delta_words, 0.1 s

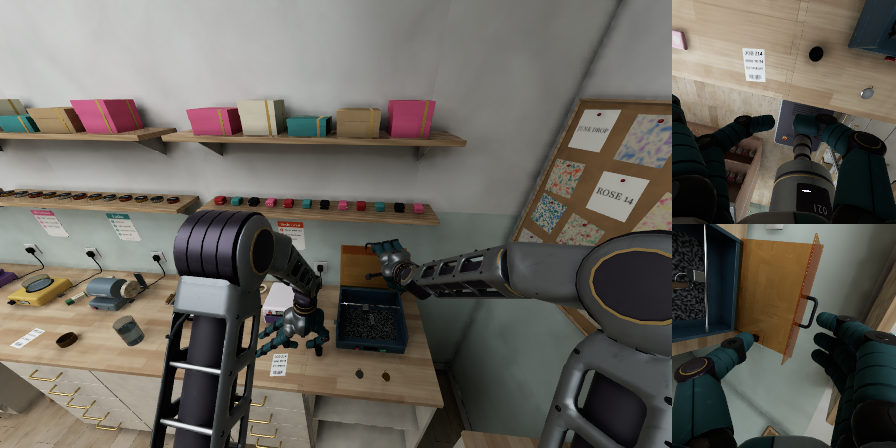R 218 649 760, -5 53 85, -18 -84 51, 106, tips 0 -69 232, 37 66 234, 0 66 234, -37 66 234. L -140 892 534, -12 99 -1, 99 12 9, 28, tips 0 30 208, 37 -164 207, 0 -27 211, -37 -164 207. Camera 1116, 0 51 86, 100 0 0

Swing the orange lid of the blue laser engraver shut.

R left 18 down 11 away 26 tipaway 3 cw 6 tipleft 4 close 1t500500500 L right 0 tipaway 0 close 1t500500500i500500500m500500500r500500500
